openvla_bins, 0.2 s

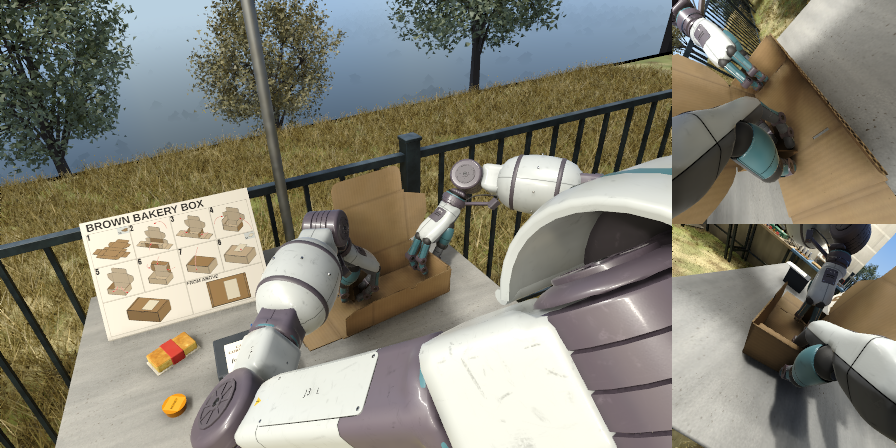R 267 109 1162, 7 87 49, -90 26 -35, 4, tips 23 69 149, 29 92 154, 6 94 153. L 43 178 1095, -20 78 60, -85 16 -50, 28, tips 24 -36 154, 40 -69 147, 5 -99 153. Base. Camera 722, -10 -86 -49

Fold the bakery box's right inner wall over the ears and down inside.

128 128 128 128 128 128 0 128 128 128 128 128 128 128 128 128 128 128 128 128 128 128 102 125 137 127 130 118 130 130 133 129 128 128 128
